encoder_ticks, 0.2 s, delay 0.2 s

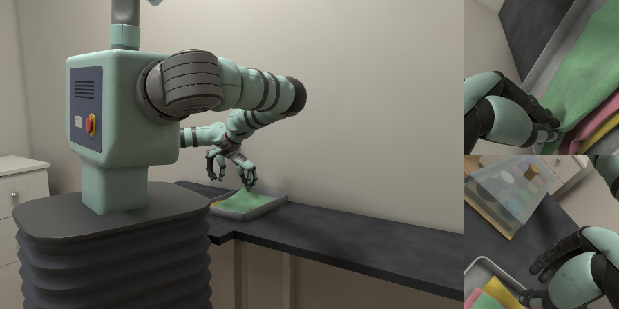R joints 91 10 -91 75 117 -43 -18, 379 192 110, 0 0 -100, -21 98 0, 18, tips 12 24 105, 18 54 105, 3 54 105. L joints 35 47 -31 87 93 -67 -33, 530 226 52, 20 5 -98, -33 94 -2, 0, tips 11 -34 105, 19 -40 105, 4 -42 105. Torso joints 284. Base. Camera -342 -931 429, 56 81 -18, 82 -57 -2
3082,2160,1016,2904,3385,1554,1839,18,12,24,105,18,54,105,3,54,105,2449,2579,1692,3043,3103,1283,1675,0,11,-34,105,19,-40,105,4,-42,105,284,0,0,2048

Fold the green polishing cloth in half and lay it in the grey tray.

3082,2160,1016,2904,3385,1554,1839,18,12,23,105,18,55,106,3,54,105,2457,2585,1691,3057,3105,1275,1696,0,14,-55,97,16,-28,99,4,-36,102,284,0,0,2048
